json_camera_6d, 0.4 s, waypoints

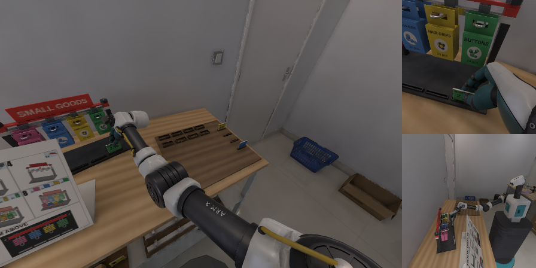R -426 45 655, -47 83 31, -63 -56 54, 0, tips 14 40 124, 23 53 125, 6 54 125, -10 43 56, -22 42 51. Base. Head -31 33. Camera 539, 6 -78 -62
{"arm": {"position": [-0.426, 0.045, 0.655], "rotation": [-0.622, -0.060, -0.781, -0.626, -0.560, 0.542], "gripper": 0.000, "thumb": [0.014, 0.040, 0.124], "index": [0.023, 0.053, 0.125], "middle": [0.006, 0.054, 0.125], "ring": [-0.010, 0.043, 0.056], "little": [-0.022, 0.042, 0.051]}, "base": [0.000, 0.000, 0.000], "head": [-0.538, 0.568]}

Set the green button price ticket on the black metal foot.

{"arm": {"position": [-0.427, 0.052, 0.662], "rotation": [-0.622, -0.060, -0.781, -0.626, -0.560, 0.542], "gripper": 0.000, "thumb": [0.016, 0.053, 0.119], "index": [0.022, 0.047, 0.123], "middle": [0.005, 0.049, 0.123], "ring": [-0.010, 0.043, 0.056], "little": [-0.021, 0.041, 0.052]}, "base": [0.000, 0.000, -0.001], "head": [-0.539, 0.568]}
